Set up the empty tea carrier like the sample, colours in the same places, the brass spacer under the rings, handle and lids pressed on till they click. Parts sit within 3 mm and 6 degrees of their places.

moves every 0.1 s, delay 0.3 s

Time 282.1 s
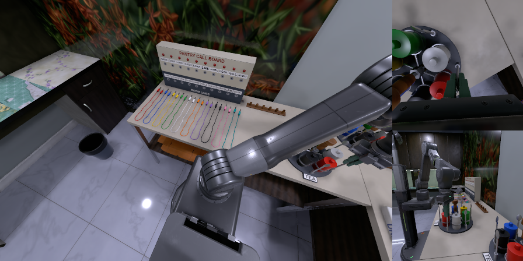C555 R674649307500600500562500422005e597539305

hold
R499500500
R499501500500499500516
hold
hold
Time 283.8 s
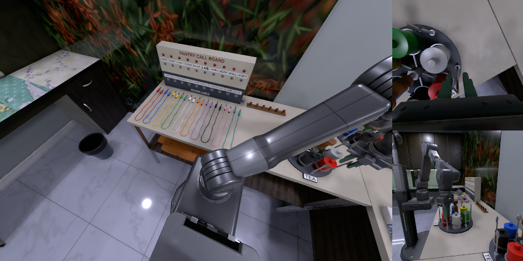C555 R674650307500600500563500422021e597540305

R490462511
R484472519
R478481527
R473490535
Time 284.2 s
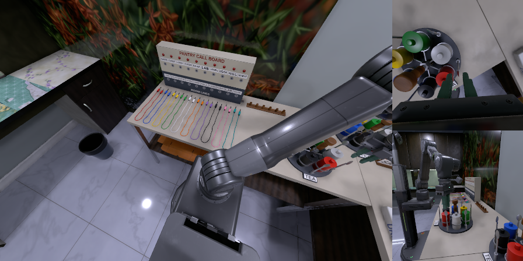C555 R674634308500600500563500422021e590533305

R469496540
R468499541
R467500541
R467500541
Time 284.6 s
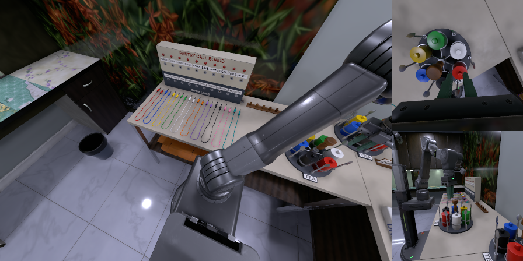C555 R665625319500600500563500422021e582527308

R468501541501499500500
R471507537
R475513530
R484516519500500500500
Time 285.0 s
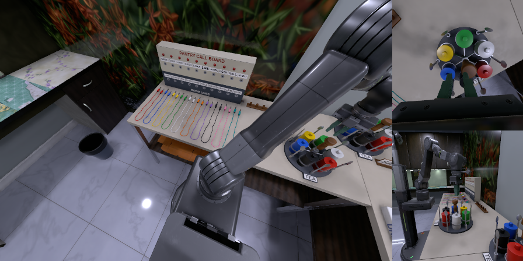C555 R653625335500600500563500422021e573522315

R492515509
R497509503
R498502500
hold
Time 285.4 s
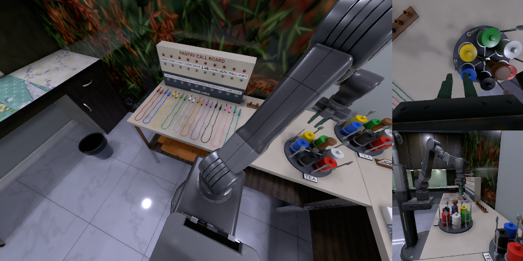C555 R642629350500600500563500423021e569522320

hold
R499506500
R498514500
R498521500
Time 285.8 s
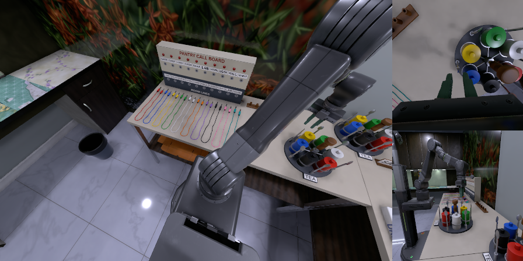C555 R641633351500600500563500423021e569523322

R498523500
R498524499
R499523499
R499521499
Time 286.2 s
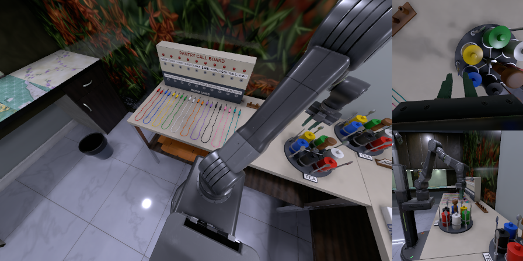C555 R641638351500600500563500423021e571525323

R499517499
R498509499
hold
hold
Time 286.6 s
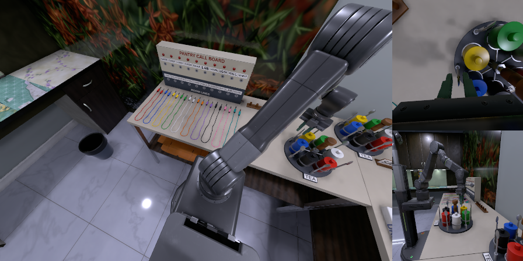C555 R641649351500600500563500423021e575529326

R499499500500500500479
hold
hold
hold
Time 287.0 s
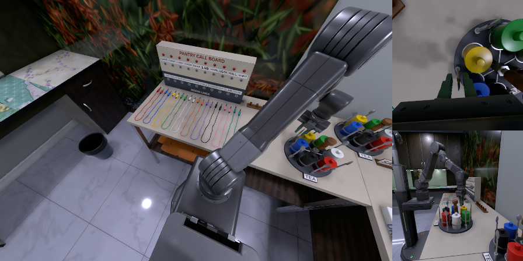C555 R640651351500600500563500423021e577530327

hold
hold
hold
hold
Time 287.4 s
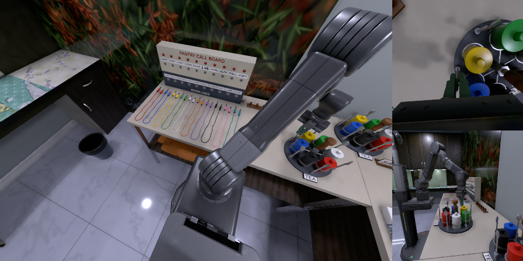C555 R641651351500600500563500423005e577530327

R498498499501500498500
R497497498502500497500
R497497498503500497500
R497499498503500497500
hold
R498499499
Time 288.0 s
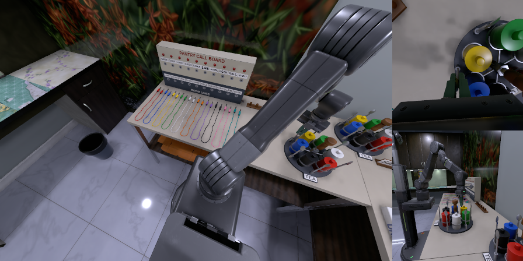C555 R640651351503600502563500423005e576529326

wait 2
R499500499
R499500499500500500516
hold
R498499500
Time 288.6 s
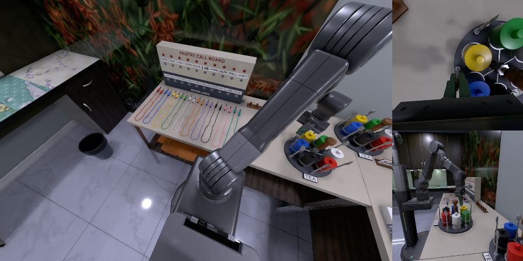C555 R640651351505600504563500423005e575528325

hold
hold
hold
hold
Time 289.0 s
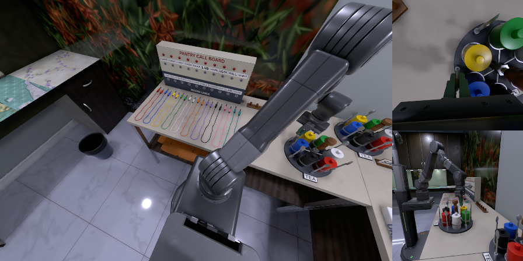C555 R640651350505600504563500423005e575528325

hold
hold
R499490499
R499480499
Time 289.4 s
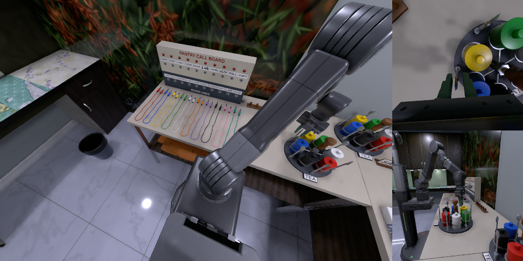C555 R640651351505600504563500423021e575528325

R499469500
R499463499
R502461492
R505462484499500501540
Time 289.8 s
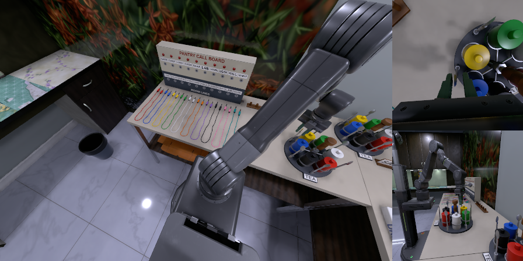C555 R640647350505600504563500423021e573526324

R508462476499500502540
R511462470499500501540
R513462467499500501540
R513463467498500502540
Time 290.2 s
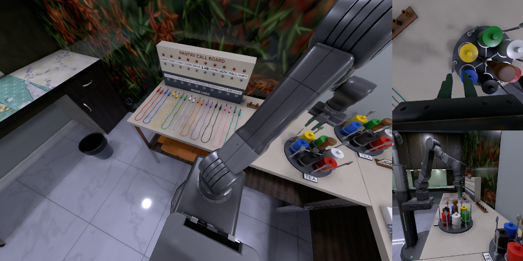C555 R641633348505600504564500423021e567520318

R512465468498500502536
R511469471
R508477478499500501500
R505484486
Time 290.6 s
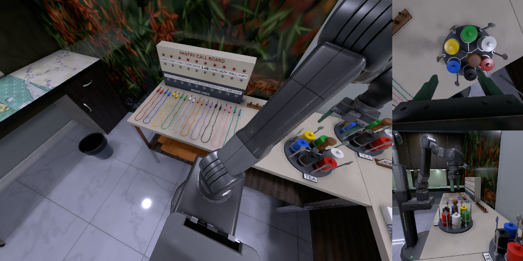C555 R647615334502600502564500423095e565517310

R501492493499500500500
hold
hold
hold
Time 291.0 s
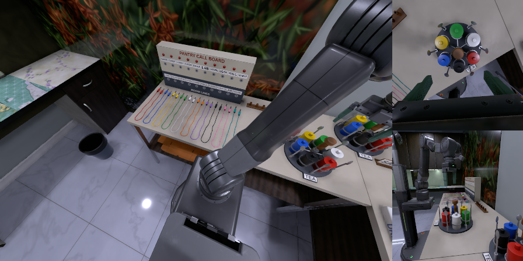C555 R651605324500600501564501423110e565516306

hold
hold
R499500500
hold
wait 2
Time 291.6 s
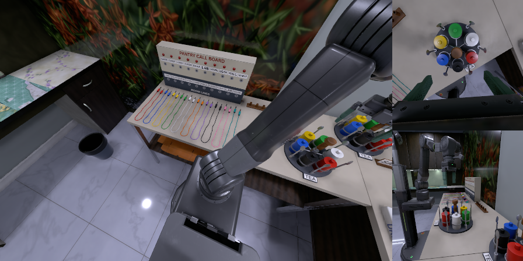C555 R651604324500600500564500423110e565516306

R497506494500507500460
R495513488500514500460
R495517485500518500460
R495517485500519500460
R495518484500519500460
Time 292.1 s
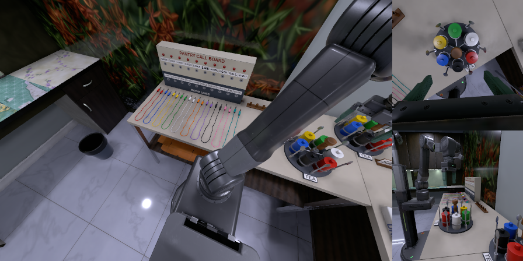C555 R651605323500600500560500420110e565516306

R495518484500519499460
R494518484500519499460
R494517484500518500478
R495518484500518500500
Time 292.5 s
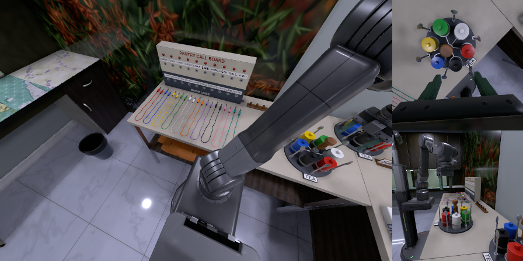C555 R649613316500600500536500407066e566516304

R495519485500519500500
R495519486500519500500
R496519487500519500500
R496518490500517500500
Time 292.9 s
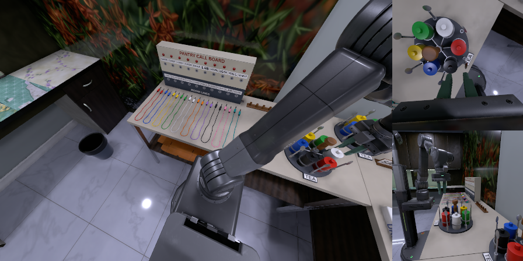C555 R647620310500600500512500401022e567516302

R497516493500513500500
R498509497500508500500
hold
hold
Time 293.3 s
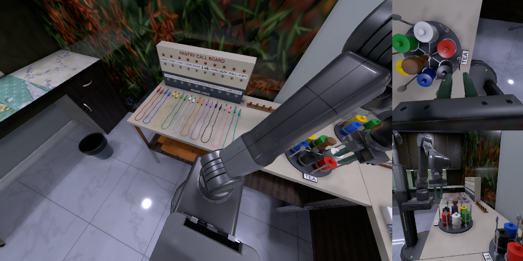C555 R646630304500600500481500402022e570518301

R499499500
R499501500
R499507500
R499515500
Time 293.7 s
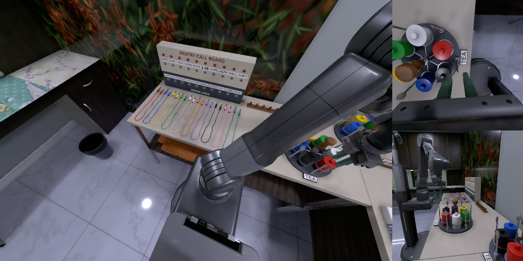C555 R645633303500600500474500404022e571518301

R499521499
R499523499
R499524500
R499523501
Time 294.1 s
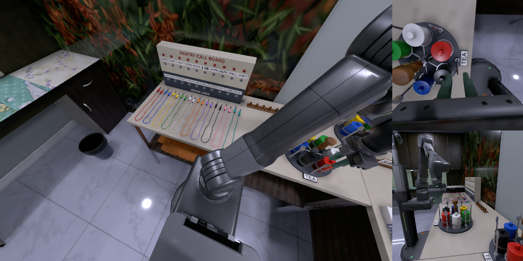C555 R645637303500600500474500404022e573520301

R499521500
R499516500500500499500
R499509500
hold
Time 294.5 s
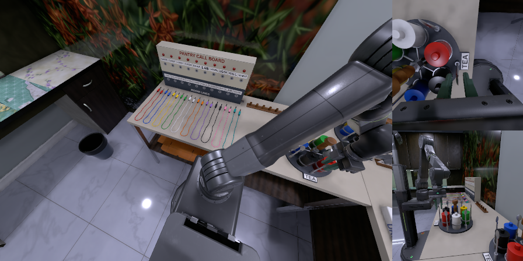C555 R645648303500600500474500404022e579524303

hold
R498499500500500500478
hold
R499499500
hold
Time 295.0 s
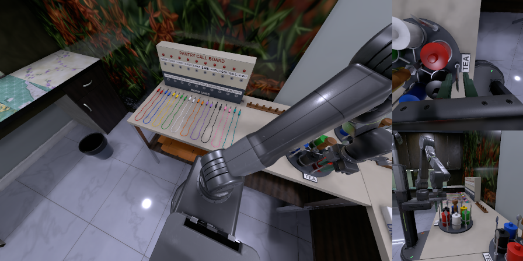C555 R646651303500600500474500404022e581525303

hold
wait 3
R500498499500504501500
R501498499501508503500
R500499500501506502500
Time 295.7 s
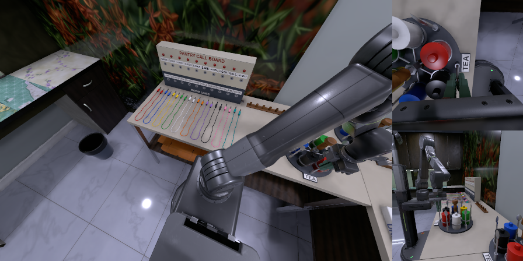C555 R645651303500600500474500404005e581525303

hold
hold
hold
R499500499
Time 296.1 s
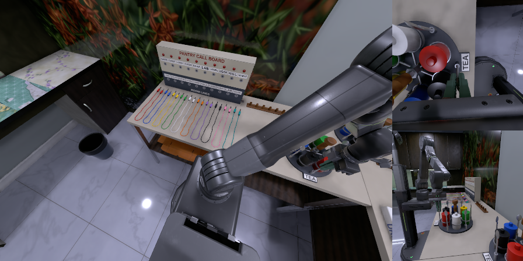C555 R646651303498600501466500406005e582526303

R499501499500500500516
hold
hold
hold
R499499500
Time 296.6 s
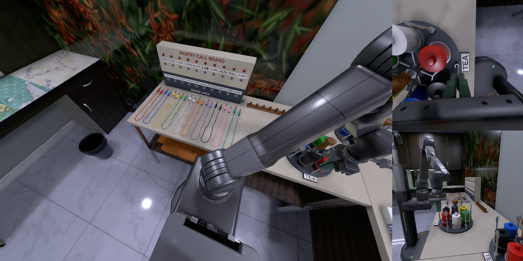C555 R646651303498600501466500406005e582526303

hold
hold
R499489500
R499478500
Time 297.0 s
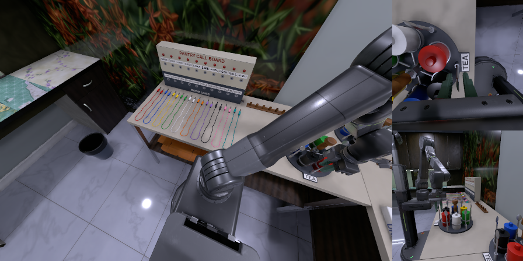C555 R646651303498600501466500406021e582526303

R499468500
R501465501500501500500
R507470505500507500500
R513480510500513500500
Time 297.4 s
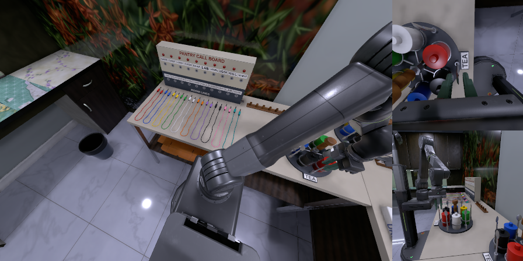C555 R646645303498600501466500406021e580524302

R519488515500516500500
R522494517500518499500
R523497518500519499500
R523498518500519499500
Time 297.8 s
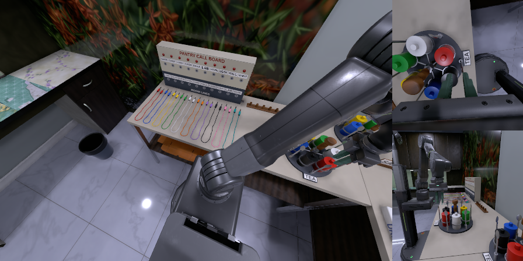C555 R650634306498600501454500411021e576521302

R523499518500519500500
R523499518499520500500
R523499518499519499500
R523499518500519499500
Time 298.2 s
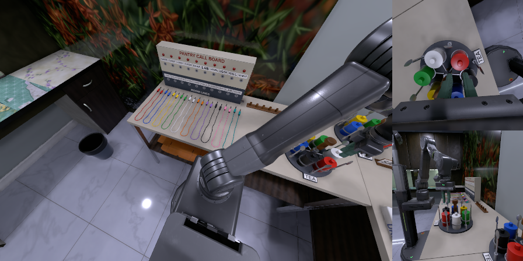C555 R661633314499600501431500428021e581526306

R523499518500519499500
R523499517500519499500
R523499517500519499500
R522499517500519500500
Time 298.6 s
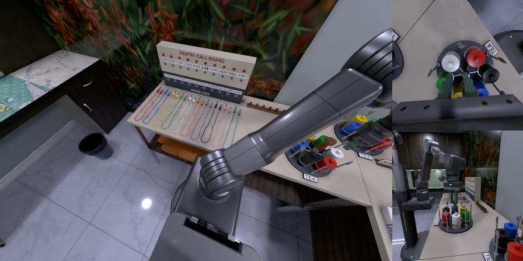C555 R671633322499600500413500451021e588532310

R519499515500516500500
R515499512500512499500
R508498506500507499500
hold
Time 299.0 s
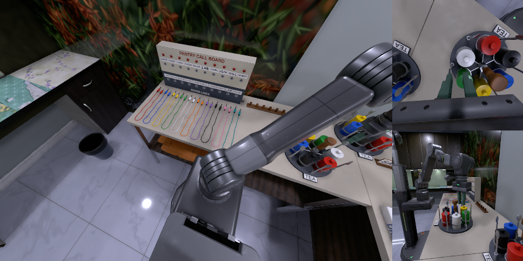C555 R680633328500600500403499474021e595541315

R499499499
hold
R499500500
R498506500
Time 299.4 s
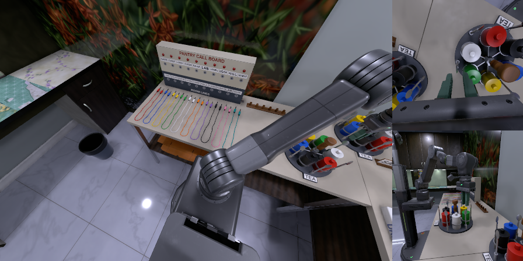C555 R685633332500600500401500486021e598545317

R498513500
R498520500
R498523499
R499524499
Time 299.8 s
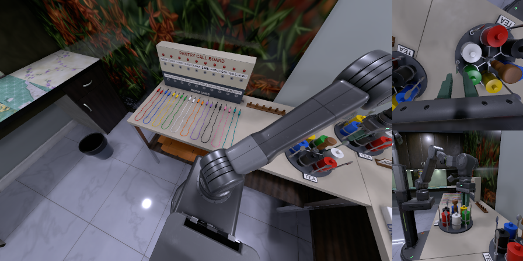C555 R685635332500600500401500486021e598545317

R499523499
R498521500
R498516500
R499508499
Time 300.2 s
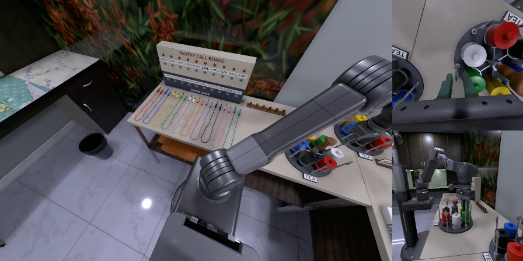C555 R685645332500600500401500486021e600548318

R499502499
hold
R499499500500500500479
hold
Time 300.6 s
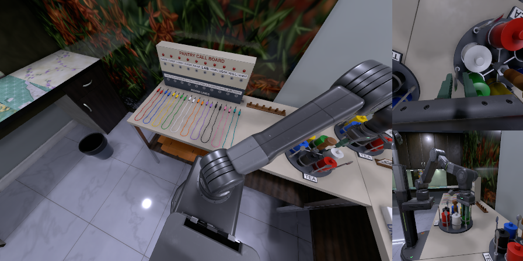C555 R684651332500600500401500486021e602551318

hold
hold
hold
hold
hold
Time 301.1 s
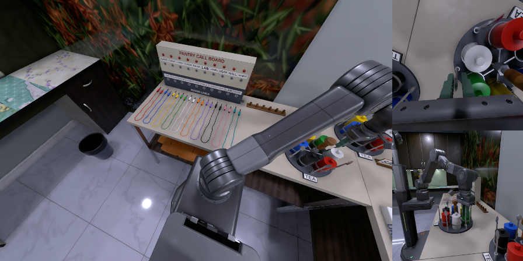C555 R684651332500600499401500486006e602551319

hold
hold
hold
R499498499
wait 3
R498497500499500499500
R498497501497500499500
R498498502496500499500
R498500502497500499500
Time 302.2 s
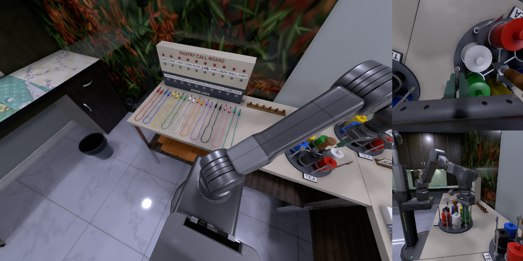C555 R684651332500600500401500486005e602551318

R499499501498500500500
R499499500499500500500
hold
hold
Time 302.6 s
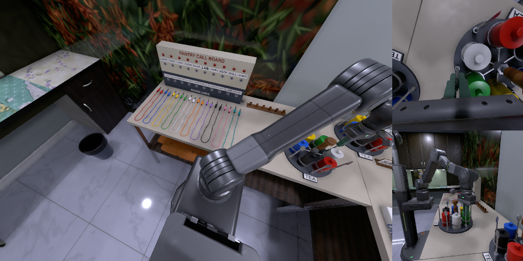C555 R684651333501600495401501486005e602551320

hold
R499499499500500500516
hold
hold
R498499500
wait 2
